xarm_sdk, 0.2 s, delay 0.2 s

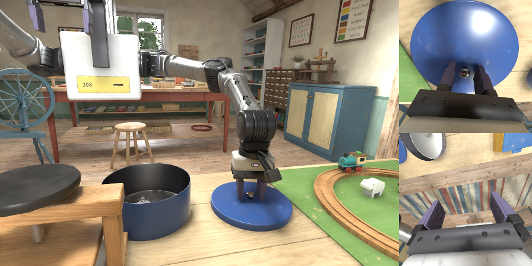R 491 -11 420, 0 0 -100, 0 -100 0, 94. L 668 417 35, 0 1 -100, -24 -97 -1, 39. Camera 1128 174 320, -94 22 -26, 23 97 2
right.set_servo_cartesian([490.7, -11.0, 419.7, 180.0, 0.0, 0.0])
right.set_gripper_position(850)
left.set_servo_cartesian([668.2, 416.8, 34.6, -179.7, 0.3, -13.8])
left.set_gripper_position(357)

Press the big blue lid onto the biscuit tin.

right.set_servo_cartesian([491.0, -10.6, 419.9, 180.0, 0.0, 0.0])
left.set_servo_cartesian([669.0, 417.3, 30.6, -179.7, 0.3, -13.8])
left.set_gripper_position(4)
